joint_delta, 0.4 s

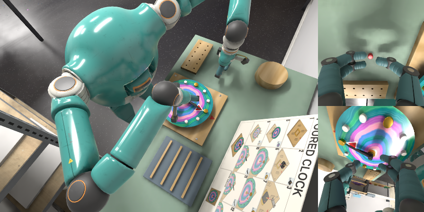R joints 116 54 -68 128 -78 64 66, 334 44 948, -8 45 -89, -83 -53 -19, 43, tips 0 -34 145, 12 28 147, -12 25 146. L joints 84 100 -56 138 -82 81 -20, 353 293 867, -1 0 -100, 16 -99 0, 19, tips 0 19 129, 12 -17 131, -12 -17 130. Torso joints 387. Base. Camera 531 -219 1594, -35 25 -90, 74 67 -10

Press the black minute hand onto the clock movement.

R562424480447519592420488t500506500i500492500m500494500 L501500500501500501502501t500500500i500500500m500500500 B500500500
